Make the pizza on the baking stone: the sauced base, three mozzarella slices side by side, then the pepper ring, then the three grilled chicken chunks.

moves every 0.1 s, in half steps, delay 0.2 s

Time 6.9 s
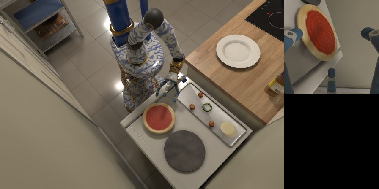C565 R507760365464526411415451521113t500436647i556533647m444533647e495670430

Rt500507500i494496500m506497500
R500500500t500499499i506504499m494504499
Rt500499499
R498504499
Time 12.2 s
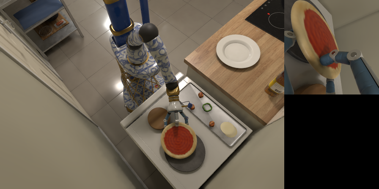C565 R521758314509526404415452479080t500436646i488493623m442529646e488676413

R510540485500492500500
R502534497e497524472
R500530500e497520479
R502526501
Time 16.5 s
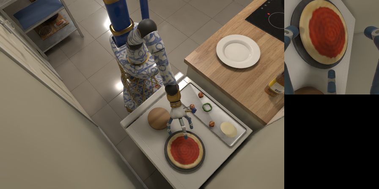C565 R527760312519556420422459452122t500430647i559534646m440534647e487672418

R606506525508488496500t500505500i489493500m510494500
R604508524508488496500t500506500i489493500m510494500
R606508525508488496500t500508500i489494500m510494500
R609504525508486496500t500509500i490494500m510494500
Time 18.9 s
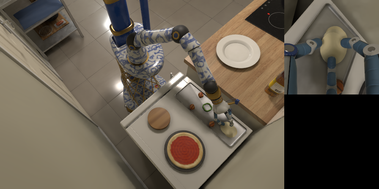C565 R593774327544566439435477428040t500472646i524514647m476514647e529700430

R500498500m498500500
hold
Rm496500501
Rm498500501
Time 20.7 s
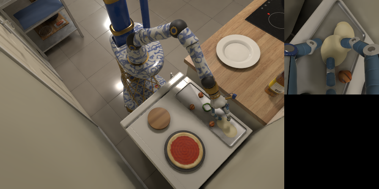C565 R591774334543566439435476428042t500472646i524514647m472513647e527694434

R494510477497500505500
R498514489
R498516496m501500500
R498518499
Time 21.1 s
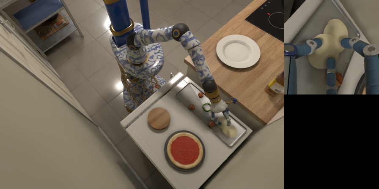C565 R590775328540567437436471428041t500472646i524514647m475514646e530699433

hold
Rm495500502
hold
Rm493499503
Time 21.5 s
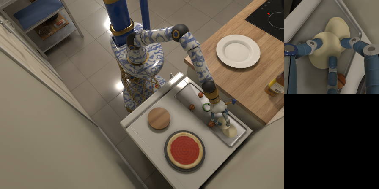C565 R589776328540566437436471429037t500472646i524514647m480515645e529700432

R501510498m492499503
R501512498502500497500m491499503
R501514498504500493500t500499501m490499503
R501514498m488498503
Rm486498504
Rm485498504
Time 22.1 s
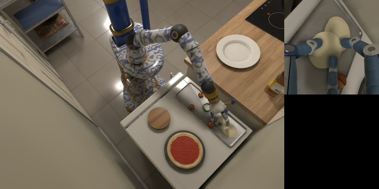C565 R589776328542566437435474429037t500472647i524514647m482515645e528699430

Rm484498504
Rt500510500m504493501
Rt500507502
Rt500508502m504493501
Rt500510500m504493501
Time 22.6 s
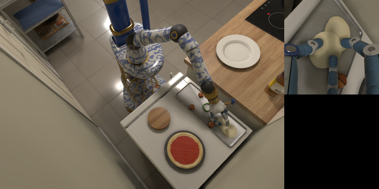C565 R589777328542566438435474429033t500476647i524514647m484514645e527698430

Rt500509501m504494501
Rt500509500
Rt500507499
Rt500503498
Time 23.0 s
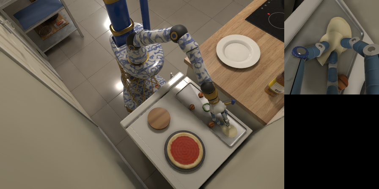C565 R589777328543566438435475428019t500488648i524514647m491509646e527698429

Rt500501498
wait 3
R500496500t500501500
R500486500
R499466497
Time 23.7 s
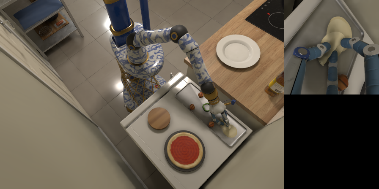C565 R589777328542566438435474428017t500489647i524514647m493508646e527698429

R494448494
R488438489
R478436483
R460450466
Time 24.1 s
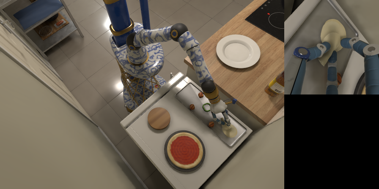C565 R589771327542566438435474428017t500489648i524514647m491507647e527697431

R440466450499502502500e480486477
R424486437498504503500e477492466
R419496431498506503500e472496455
R415500429499506504500
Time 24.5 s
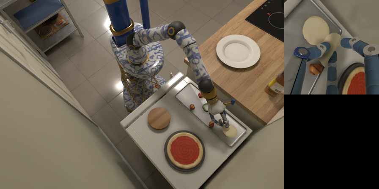C565 R581761321542566438435474429017t500489648i524514647m491507647e523693430

R414500430498504506500
R416502432497504505500
R417500430498504503500
R417500430498504503500
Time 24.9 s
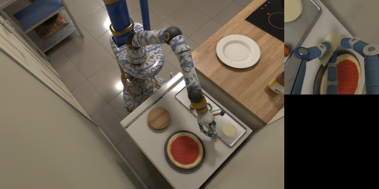C565 R563760306537567436434471431017t500489648i524514647m491507647e517692420

R416502432498504503500
R421512435498504503500
R429526440498504503500e475530452
R449544458e481530461
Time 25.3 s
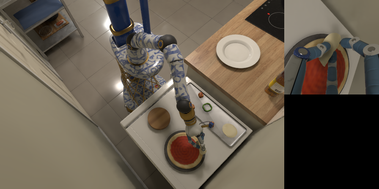C565 R545761291533567433432468434017t500489648i524514647m491507647e510694409

R468556476t500501499
R483550489
R493534496
R500518500
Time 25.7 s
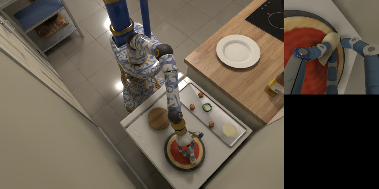C565 R534769282531567432432466435017t500489647i524514647m491507647e505701400

hold
R500508500
hold
Rt500492500i491495500m492501500
R501502498t500484500i496498500m485504500
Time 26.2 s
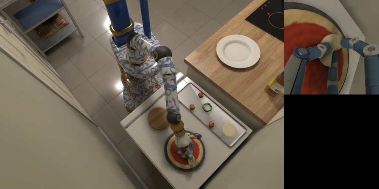C565 R533773281531566432432466436017t500490646i524514647m493508646e504702399

R503494495t500477500i501501500m478507500
R508478488503498495500t500476500m477507500
R513464485505500489500t500481500m482506499
R514454486507500486500t500494500m492503500
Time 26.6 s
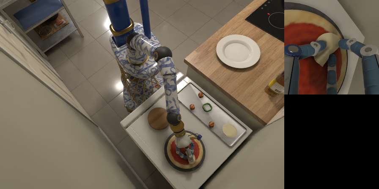C565 R533772280531566432432466435033t500475645i521512647m479512646e505702399

R521454495506500484500t500505501m504500501
R524472500505500489500t500509501m508498501
R525496502t500507501
R516524501
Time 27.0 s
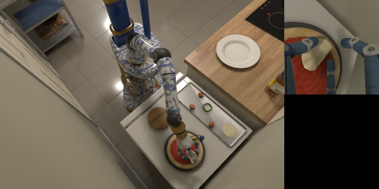C565 R537763278538566435429476434048t500467646i524514647m470516646e503703397

R506540502
R500538500
R502524501
Rm500500501
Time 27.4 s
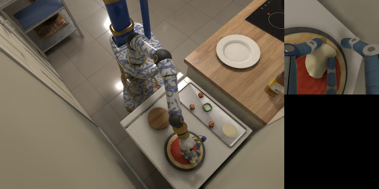C565 R540769279539566436429477434040t500472647i524514647m475514646e504705396

R502500501
R508480506
R520462516498498499500
R544466539e528472538
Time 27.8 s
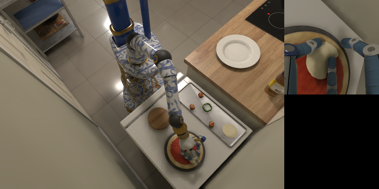C565 R540770279538566436429477434040t500472647i524514647m477514646e504705396

R566482559500496500500
R581492569
R582498572500496500500
R584500573
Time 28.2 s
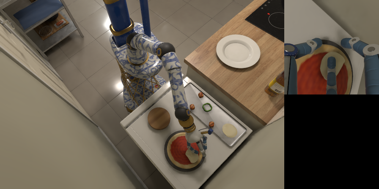C565 R551764288540566436430477432040t500472647i524514647m476514647e509700403

R584500573502496501500
R584500573502496501500
R582502572500496500500
R584502573500496500500e543506558
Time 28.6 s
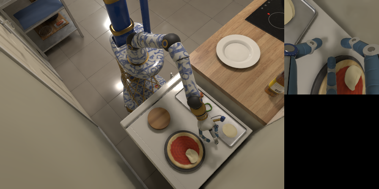C565 R569764303542566437432477430040t500472647i524514647m476514647e516696414

R580504571500496500500e544514556
R575516567500496500500
R564528555
R543538536500498500500
